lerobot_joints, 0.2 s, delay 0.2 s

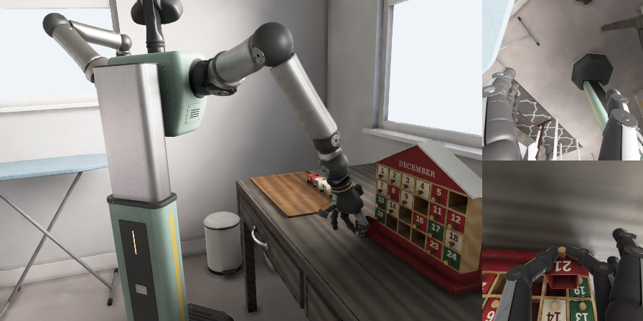R joints 69 136 -133 107 -10 -4 6, 19 -683 843, 24 -27 -93, 67 74 -4, 7, tips 0 -14 145, 23 78 145, 0 11 146, -23 77 145. L joints 8 132 0 125 -70 39 -141, 358 430 1197, 0 0 -100, 0 -100 0, 126, tips 0 76 145, 23 -74 147, 0 -74 147, -23 -74 147. Torso joints 793. Base. Camera -940 -756 1303, 88 41 -24, 40 -91 -5
{"right_j1.pos": 68.7, "right_j2.pos": 136.4, "right_j3.pos": -133.0, "right_j4.pos": 107.0, "right_j5.pos": -9.7, "right_j6.pos": -4.0, "right_j7.pos": 5.9, "right_grip.pos": 5, "right_thumb_x.pos": 0.0, "right_thumb_y.pos": -13.7, "right_thumb_z.pos": 144.6, "right_index_x.pos": 23.0, "right_index_y.pos": 77.6, "right_index_z.pos": 145.0, "right_middle_x.pos": 0.0, "right_middle_y.pos": 10.6, "right_middle_z.pos": 146.2, "right_ring_x.pos": -23.0, "right_ring_y.pos": 77.1, "right_ring_z.pos": 145.4, "left_j1.pos": 7.8, "left_j2.pos": 132.4, "left_j3.pos": 0.4, "left_j4.pos": 124.6, "left_j5.pos": -70.2, "left_j6.pos": 39.1, "left_j7.pos": -141.2, "left_grip.pos": 100, "left_thumb_x.pos": 0.0, "left_thumb_y.pos": 75.7, "left_thumb_z.pos": 144.9, "left_index_x.pos": 23.0, "left_index_y.pos": -74.0, "left_index_z.pos": 146.6, "left_middle_x.pos": 0.0, "left_middle_y.pos": -74.0, "left_middle_z.pos": 146.6, "left_ring_x.pos": -23.0, "left_ring_y.pos": -74.0, "left_ring_z.pos": 146.6, "t1.pos": 793.1, "forward.pos": 0.0, "left.pos": 0.0, "turn_left.pos": 0.0}

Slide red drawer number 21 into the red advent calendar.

{"right_j1.pos": 71.4, "right_j2.pos": 135.2, "right_j3.pos": -136.3, "right_j4.pos": 94.6, "right_j5.pos": -7.0, "right_j6.pos": 5.8, "right_j7.pos": 3.2, "right_grip.pos": 0, "right_thumb_x.pos": 0.0, "right_thumb_y.pos": -3.9, "right_thumb_z.pos": 140.8, "right_index_x.pos": 23.0, "right_index_y.pos": 77.6, "right_index_z.pos": 145.0, "right_middle_x.pos": 0.0, "right_middle_y.pos": -4.5, "right_middle_z.pos": 139.2, "right_ring_x.pos": -23.0, "right_ring_y.pos": 76.8, "right_ring_z.pos": 145.6, "left_j1.pos": 7.7, "left_j2.pos": 132.4, "left_j3.pos": 0.4, "left_j4.pos": 124.5, "left_j5.pos": -70.2, "left_j6.pos": 39.1, "left_j7.pos": -141.2, "left_grip.pos": 100, "left_thumb_x.pos": 0.0, "left_thumb_y.pos": 75.7, "left_thumb_z.pos": 144.9, "left_index_x.pos": 23.0, "left_index_y.pos": -74.0, "left_index_z.pos": 146.6, "left_middle_x.pos": 0.0, "left_middle_y.pos": -74.0, "left_middle_z.pos": 146.6, "left_ring_x.pos": -23.0, "left_ring_y.pos": -74.0, "left_ring_z.pos": 146.6, "t1.pos": 793.2, "forward.pos": 0.0, "left.pos": -0.1, "turn_left.pos": 0.0}
